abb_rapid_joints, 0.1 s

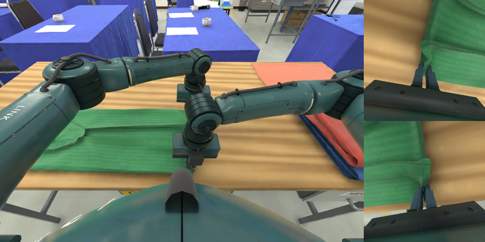R joints 84 24 -94 124 81 -84 99, 305 -27 816, 0 6 -100, 2 -100 -6, 8. L joints 87 0 -95 62 88 -88 -117, 513 -31 816, -1 7 -100, -1 100 7, 9. Torso joints 296. Base. Head 0 48. Camera 107 0 1222, 67 0 -74, 0 -100 0
T_ROB_R: MoveAbsJ [84.1,24.1,-94.4,123.9,81.2,-84.1,99.2], vmax, fine, tool0;
T_ROB_R: g_MoveTo 8.2;
T_ROB_L: MoveAbsJ [87.1,-0.1,-95.1,62.2,88.3,-88.0,-117.1], vmax, fine, tool0;
T_ROB_L: g_MoveTo 8.8;
Set_torso [296.1];
Set_base [0.0,0.0,0.0];
Set_head [0.0,48.1];

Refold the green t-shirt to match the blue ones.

T_ROB_R: MoveAbsJ [84.9,23.8,-93.3,124.0,82.8,-84.9,99.4], vmax, fine, tool0;
T_ROB_L: MoveAbsJ [87.8,0.4,-94.6,62.9,88.7,-89.0,-116.9], vmax, fine, tool0;
T_ROB_L: g_MoveTo 8.2;
Set_base [0.0,0.2,0.0];
